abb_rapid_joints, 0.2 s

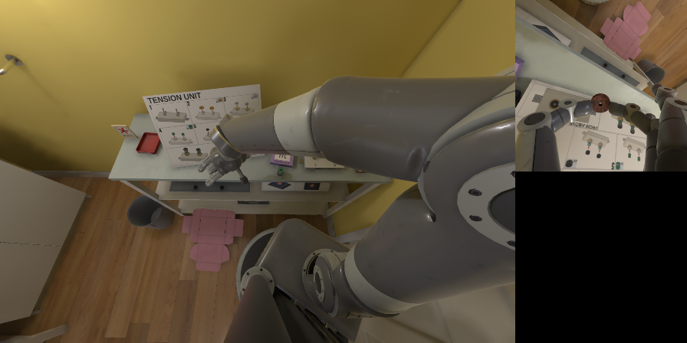R joints -33 10 43 128 -25 32 -73, 202 459 113, 9 29 -95, -89 46 5, 24, tips 0 -26 159, 30 95 177, 0 22 160, -30 94 176. Torso joints 685. Camera -8 190 713, 37 24 -90, 54 -84 0
MoveAbsJ [-32.8,10.2,42.9,127.8,-24.5,31.8,-72.9], vmax, fine, tool0;
g_MoveTo 24.4;
Set_thumb [0.0,-25.8,158.5];
Set_index [30.3,94.6,176.5];
Set_middle [0.0,21.9,160.5];
Set_ring [-30.3,94.1,176.5];
Set_torso [684.6];

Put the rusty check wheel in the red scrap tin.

MoveAbsJ [-44.9,13.0,37.9,125.1,-35.6,30.3,-53.4], vmax, fine, tool0;
g_MoveTo 9.9;
Set_thumb [0.0,-16.8,153.6];
Set_index [30.3,95.0,176.1];
Set_middle [0.0,7.4,153.4];
Set_ring [-30.3,94.2,176.4];
